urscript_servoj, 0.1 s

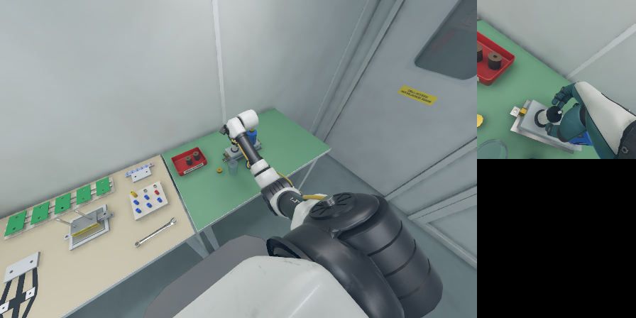R joints 26 19 84 14 -75 4, 570 -371 117, -1 -1 -100, 99 -11 -1, 38, tips 15 20 124, 24 74 125, 6 73 125, -10 41 63, -21 39 57. Torso joints 453. Base. Head -34 50. Camera 55 -48 701, 53 -36 -77, -56 -83 0
servoj([0.4619, 0.3253, 1.4740, 0.2462, -1.3020, 0.0722])
rq_move(153)
set_thumb([0.015, 0.020, 0.124])
set_index([0.024, 0.074, 0.125])
set_middle([0.006, 0.073, 0.125])
set_ring([-0.010, 0.041, 0.063])
set_little([-0.021, 0.039, 0.057])
set_torso([0.453])
set_base([0.000, 0.000, 0.0000])
set_head([-0.5971, 0.8736])

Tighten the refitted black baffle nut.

servoj([0.5227, 0.4360, 1.3884, 0.6592, -1.3410, -0.4201])
rq_move(152)
set_middle([0.006, 0.074, 0.125])
set_ring([-0.010, 0.041, 0.065])
set_little([-0.022, 0.039, 0.059])
